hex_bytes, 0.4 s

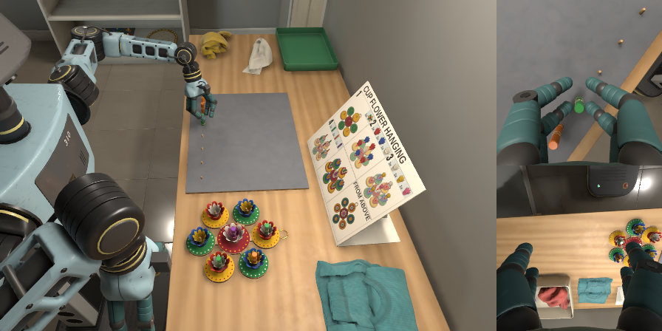R -143 518 182, 0 100 0, -2 0 100, 112, tips 19 -66 131, 19 66 131, -19 66 131, -19 -66 131. L -136 813 927, 23 93 -29, -78 0 -62, 15, tips 19 15 131, 19 -16 131, -19 -16 131, -19 16 131. Base. Camera 881, 2 76 65, 100 -3 0

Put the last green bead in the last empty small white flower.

8008008008008008000008008008008008008008008008008008008007F7800800800800800FB88007A88008008478008008038018007DE802800800800
